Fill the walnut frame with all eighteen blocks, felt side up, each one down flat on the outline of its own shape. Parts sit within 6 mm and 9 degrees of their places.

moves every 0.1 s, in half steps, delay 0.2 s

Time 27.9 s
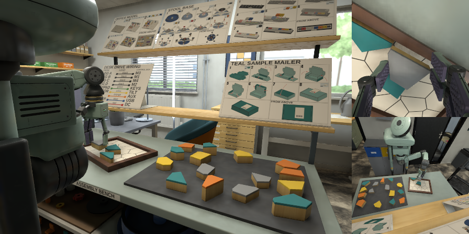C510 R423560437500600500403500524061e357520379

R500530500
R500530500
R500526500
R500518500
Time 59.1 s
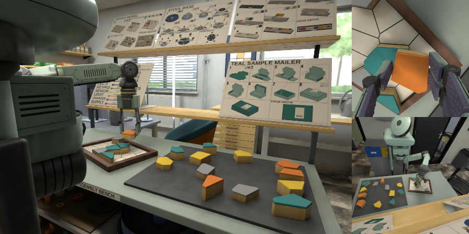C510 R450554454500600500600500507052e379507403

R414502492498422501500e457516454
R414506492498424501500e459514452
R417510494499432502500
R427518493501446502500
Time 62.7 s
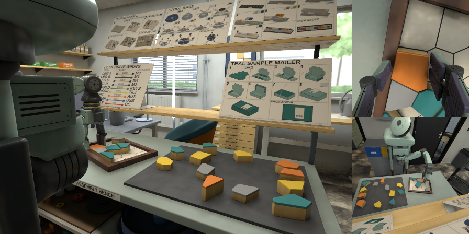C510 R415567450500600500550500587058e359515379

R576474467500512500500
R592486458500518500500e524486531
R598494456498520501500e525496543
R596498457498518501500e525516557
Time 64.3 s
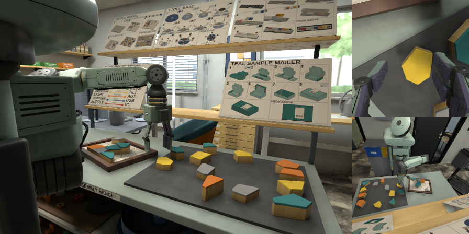C510 R486560417499600501583500555068e396509417

hold
hold
hold
R499510502500502500500
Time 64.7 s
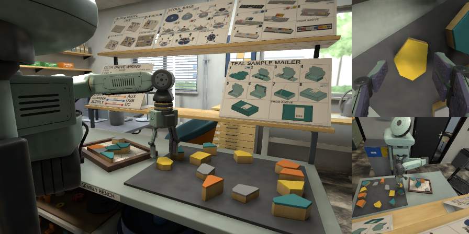C510 R489563416500600500584500554068e400513420

R499520502
R501522502
R500518500
R500518500
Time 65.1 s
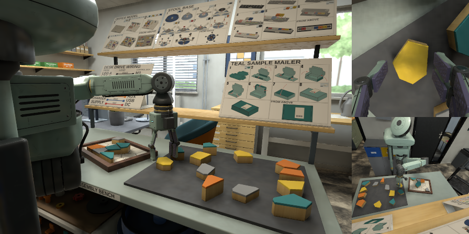C510 R489566416500600500585500553068e399514420

R500516500
R500510500
R500506500498500501460
R500502500500500500460
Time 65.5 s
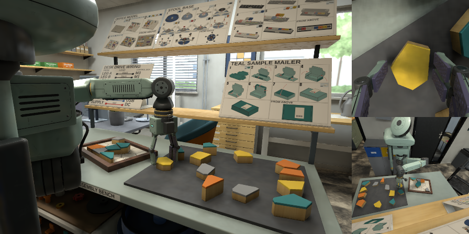C510 R489570416500600500585500553068e399515421

R500500500500500500460
R500500500500500500460
R500500500500500500460
R500500500500500500490
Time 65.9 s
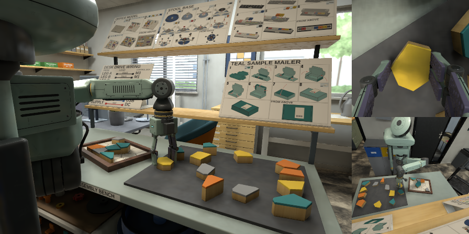C510 R489570416500600500585500553056e399515421

R500498500500500500490
R498488501500504500490
R498474501500510500500
R495466504500522500500
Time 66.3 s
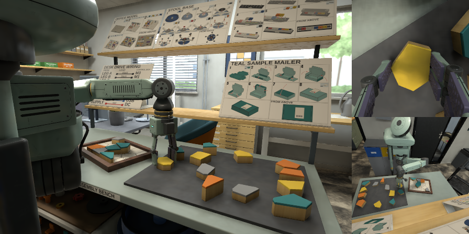C510 R489570416500600500585500553056e399515421

R490462507500536500500
R483464511500552500500e491524505
R477470515500566500500e488526503
R474476518500574500500e480500489
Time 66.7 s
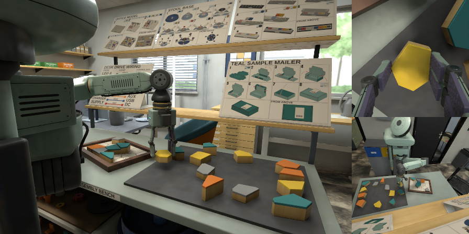C510 R488562417500600500594500534056e398515420

R472480519501576502500e477494486
R468484520501580502500e474492483
R467488522500580500500e468490478
R465492523500580500500e469496480
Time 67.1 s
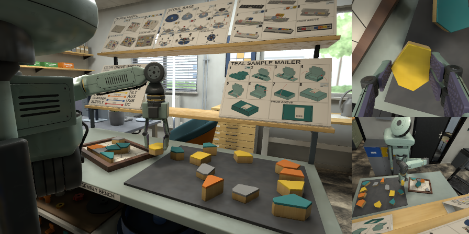C510 R482557421500600500598500480056e395517419

R465494523500578500500e470502482
R465498523500578500500e472506483
R465498523500578500500e472494477
R465500523500578500500e472494477
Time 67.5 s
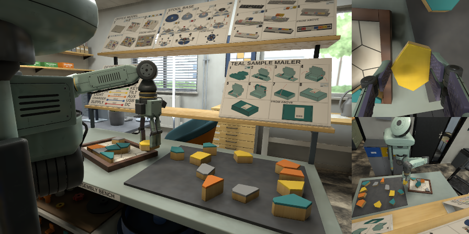C510 R474556426500600500571500429056e388517415

R465500523501580502500e473496479
R465502523500580500500e476504482
R467502522500576500500e476504482
R467504522502574499500e477498480
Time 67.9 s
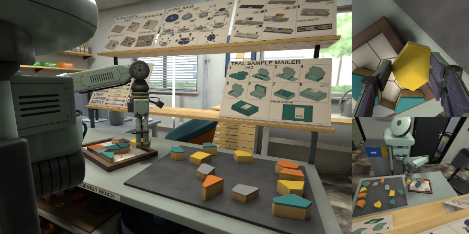C510 R467556431500600500519500402056e382516411

R467504522502570499500e477500480
R466506520500558500500e481508485
R468510520501542502500e483508486
R475516516501524502500e485500486
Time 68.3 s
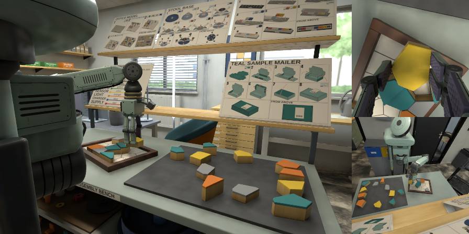C510 R459556436501600500467500406056e377517406

R486518510500510500500e490492486
R495514504500504500500
R498508501
hold
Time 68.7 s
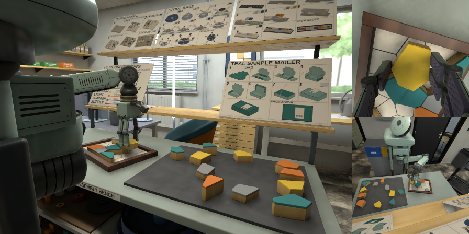C510 R455560439500600500453500412056e374517404

R500500500
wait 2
R500504500
R500510500
R500522500
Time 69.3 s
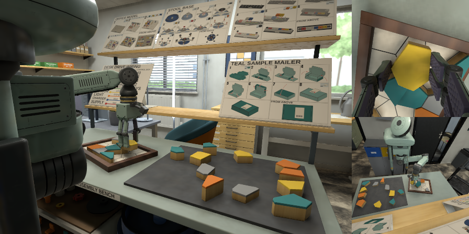C510 R455560439500600500452500412056e374517403

R500532500
R500532500
R500526500
R500518500
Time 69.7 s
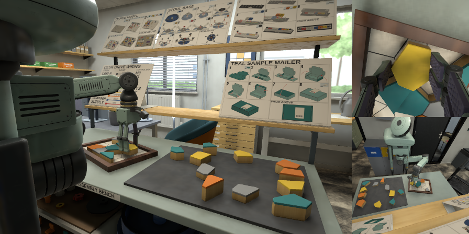C510 R455566439500600500452500412056e373519404

R500512500
hold
hold
R500502500500500500510
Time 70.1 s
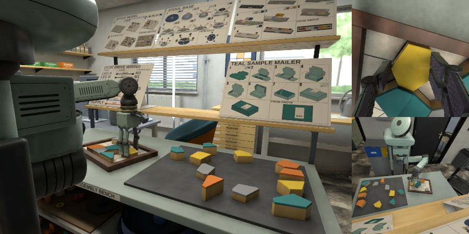C510 R455569439500600500452500412056e373521404

R500502500500500500505
hold
hold
R500490500
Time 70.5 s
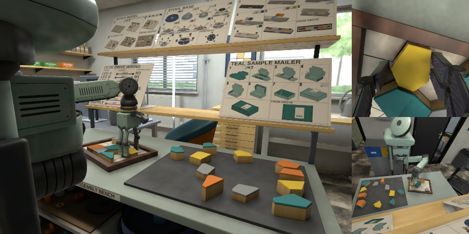C510 R455569439500600500452500412061e373522404

R500476500
R510460499
R531450499500496500500
R558456499500492500511
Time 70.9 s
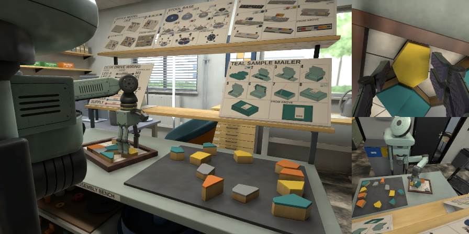C510 R455566439500600500452500412061e373520404

R585470498500488500500
R604482498500484500500
R608494499500482500500
R608500497499484498500
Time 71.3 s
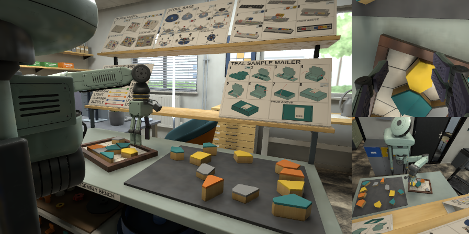C510 R470557438500600500459500409069e383513410

R606502498501484498500e590496544
R598506498502484499500e586514543
R585510498500486500500e577512533
R563516500499488498500
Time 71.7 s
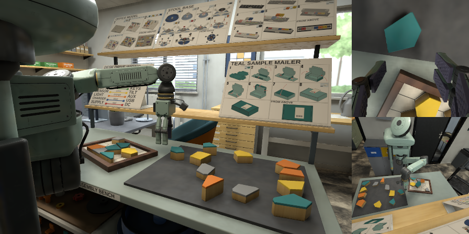C510 R493557438500600500470500405072e403509420

R534520500501494498500
R511518501
R502510499
hold
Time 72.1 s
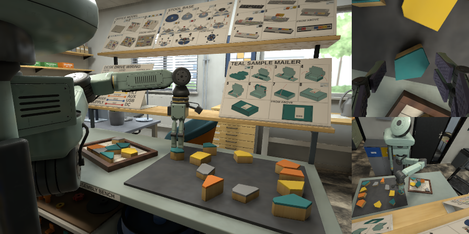C510 R504561438500600500477500403072e415511425

hold
hold
R498504499
R494508495
R496514495
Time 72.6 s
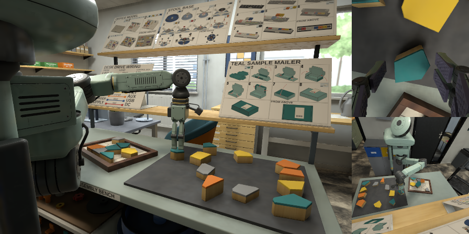C510 R504561438500600500477500403072e415511425

R499518498
R500520500
R500518500
R500512500
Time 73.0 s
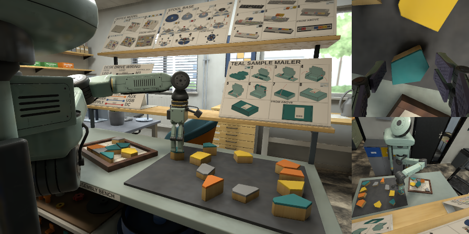C510 R503564437500600500477500403072e414512425

R500506500500500500460
R500502500500500500460
R500502500500500500460
R500500500500500500460
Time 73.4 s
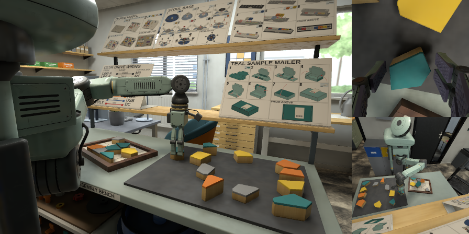C510 R503567437500600500477500403071e414513426

R500500500500500500490
R500500500500500500490
R500498500500500500490
R500486500
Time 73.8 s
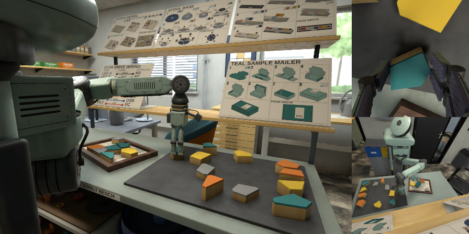C510 R503567437500600500477500403060e414513426

R498470501
R492454500500496500500
R479444500500490500500
R452452502500472500500
